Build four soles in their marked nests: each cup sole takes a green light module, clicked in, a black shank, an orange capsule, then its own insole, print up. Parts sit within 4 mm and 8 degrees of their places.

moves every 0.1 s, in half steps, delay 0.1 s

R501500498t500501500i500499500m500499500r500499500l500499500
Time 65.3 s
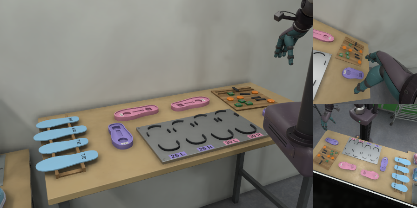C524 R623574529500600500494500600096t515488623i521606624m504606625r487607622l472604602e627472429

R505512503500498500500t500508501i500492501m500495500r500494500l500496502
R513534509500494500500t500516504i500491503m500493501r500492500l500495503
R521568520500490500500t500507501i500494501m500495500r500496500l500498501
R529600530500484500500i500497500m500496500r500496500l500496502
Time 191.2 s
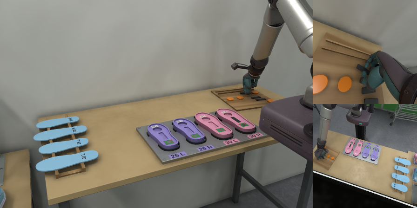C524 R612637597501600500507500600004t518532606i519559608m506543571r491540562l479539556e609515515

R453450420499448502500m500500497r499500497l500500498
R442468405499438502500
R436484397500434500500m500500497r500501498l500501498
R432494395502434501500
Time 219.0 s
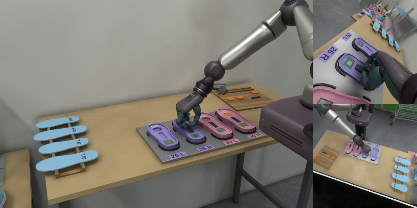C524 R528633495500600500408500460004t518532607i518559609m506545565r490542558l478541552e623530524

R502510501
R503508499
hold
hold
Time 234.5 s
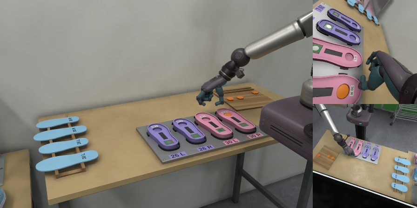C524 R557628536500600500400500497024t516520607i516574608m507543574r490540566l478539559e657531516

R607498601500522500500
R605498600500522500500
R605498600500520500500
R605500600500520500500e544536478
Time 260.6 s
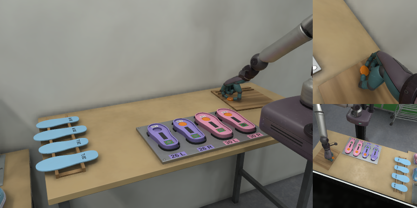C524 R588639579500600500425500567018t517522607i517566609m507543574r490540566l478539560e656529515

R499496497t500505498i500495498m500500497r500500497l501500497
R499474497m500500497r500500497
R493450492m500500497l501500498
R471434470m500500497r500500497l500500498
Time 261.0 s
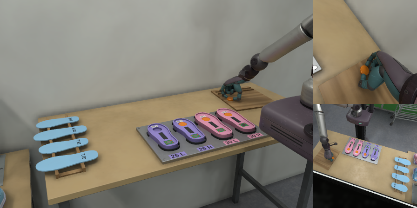C524 R588638579500600500425500567017t517524607i517568608m507543570r490540562l479539556e657529515

R441436441500498500500
R413456416i501493498m500500497r500501498l500501498
R399476402498496499500
R394490397
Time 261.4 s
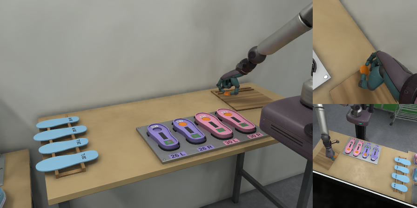C524 R580629572500600500425500566017t517524607i517568608m507544566r490540559l479539554e650517512

R394496394500496500500m500501499r500501499l500501499
R395496395
R394496394500496500500
R394496394r499501499
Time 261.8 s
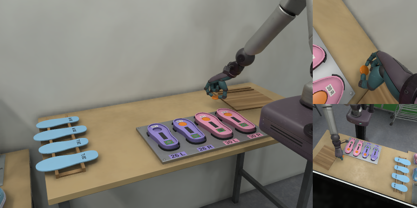C524 R563628556500600500424500565017t517524607i517568609m507544564r490541558l478541553e625504508

R394498394500496500500
R394498394
R395498395500496500500
R393498396
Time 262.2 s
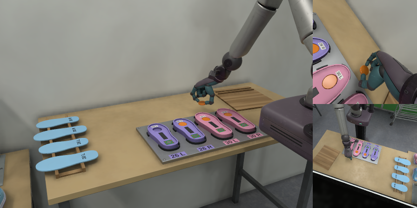C524 R546628539500600500423500563017t517524607i517568609m507544564r490542558l478541552e600497499

R395500395500496500500
R394498394
R394498394503496499500
R394498394502496501500
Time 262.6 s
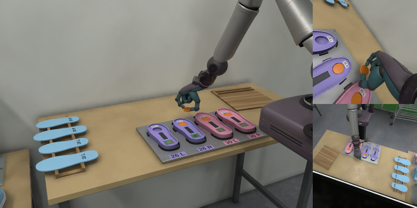C524 R528628523500600500422500562017t517524607i517568609m507544564r490542558l478541552e580496485

R394498394500496500500
R395502395500496500500
R401506401500496500500
R423516419
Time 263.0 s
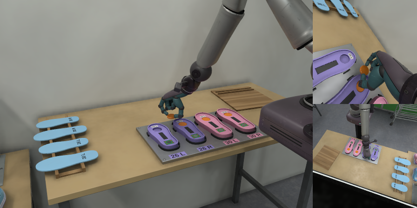C524 R511628507500600500420500560017t517524607i517568609m507544564r490542558l478541552e566497468

R447524444
R473526470
R489522487
R497512496
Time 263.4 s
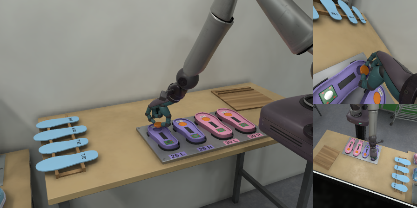C524 R500631496501600500420500559017t517524607i517568609m507544564r490542558l478541552e557502456

hold
hold
hold
hold
hold
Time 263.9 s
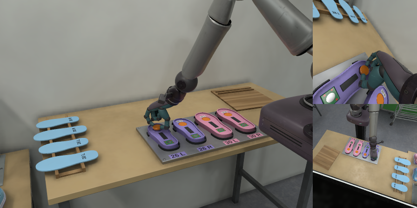C524 R499633496500600500420500559017t517524607i517568609m507544564r490542558l478541552e556503456

R504498500
hold
R504498500
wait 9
R501502498
R501504498
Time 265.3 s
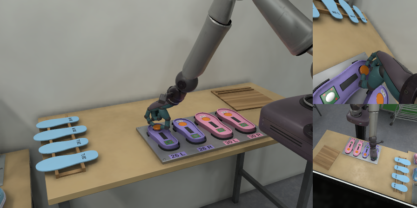C524 R499633496500600500420500559017t517524607i517568609m507544564r490542558l478541552e556503457

R501508498
R501510498t499503499i501493497
hold
hold
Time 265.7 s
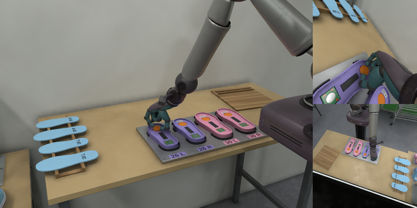C524 R499635496500600500420500559017t517524607i517568608m507544564r490542558l478541552e555504457

hold
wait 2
Rt500502499i501497499
Rt500500499i500499500
Rt500498500i500502500
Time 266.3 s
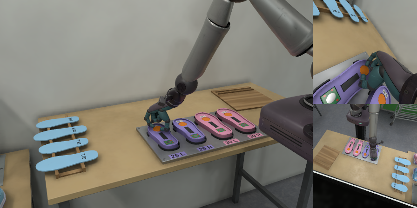C524 R499635496500600500420500559017t517524607i517567608m507544564r490542558l478541552e555505457

Rt499496501i499504500
Rt499497500i499505499m500500502r500500501l500500501
Rt500500499m500499505r500500503l500500503
Rm500499507r500499504
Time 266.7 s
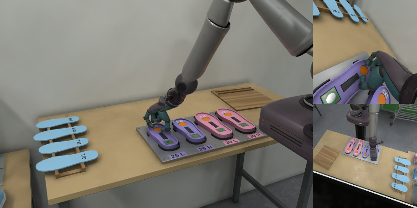C524 R499635496500600500420500559023t516520607i517572608m507544566r490542558l478541553e555505457

Rm500500506r500500504l500500503
R503490499m500500504r500501503l501498503
R503474499m500500503r500500502l501498503
R503454499r500500502l501499503
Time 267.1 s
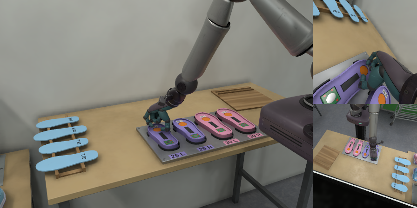C524 R499635496500600500420500559021t517522607i517573608m507543573r490542563l478540557e555505457

R503434499
R503430499r500499501
R503438499r500499501
R503458499
